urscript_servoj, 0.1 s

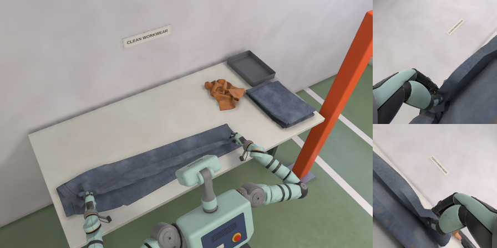R joints -14 64 45 135 55 -40 45, 507 -417 35, 65 3 -76, 76 4 65, 0, tips 13 36 102, 19 48 105, 4 48 104. L joints 155 139 -142 121 5 -4 77, 564 428 39, 72 -15 -68, -67 14 -73, 1, tips 13 -36 103, 16 -51 106, 3 -49 104. Torso joints 63. Base. Camera -381 490 1554, 55 -36 -75, -52 -85 3
servoj([-0.2529, 1.1163, 0.7771, 2.3529, 0.9648, -0.7028, 0.7833]) # right
rq_move(255) # right
set_thumb([0.013, 0.036, 0.102]) # right
set_index([0.019, 0.048, 0.105]) # right
set_middle([0.004, 0.048, 0.104]) # right
servoj([2.7031, 2.4272, -2.4723, 2.1046, 0.0943, -0.0634, 1.3445]) # left
rq_move(252) # left
set_thumb([0.013, -0.036, 0.103]) # left
set_index([0.016, -0.051, 0.106]) # left
set_middle([0.003, -0.049, 0.104]) # left
set_torso([0.063])
set_base([0.000, 0.000, 0.0000])

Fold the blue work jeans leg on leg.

servoj([-0.2539, 1.1204, 0.7815, 2.3524, 0.9693, -0.7051, 0.7854]) # right
rq_move(206) # right
set_thumb([0.013, 0.023, 0.104]) # right
set_index([0.017, 0.055, 0.105]) # right
set_middle([0.004, 0.055, 0.105]) # right
servoj([2.7008, 2.4245, -2.4685, 2.1051, 0.0969, -0.0646, 1.3464]) # left
rq_move(228) # left
set_thumb([0.012, -0.026, 0.105]) # left
set_index([0.018, -0.053, 0.106]) # left
set_middle([0.003, -0.053, 0.105]) # left
set_base([0.000, 0.000, 0.0001])
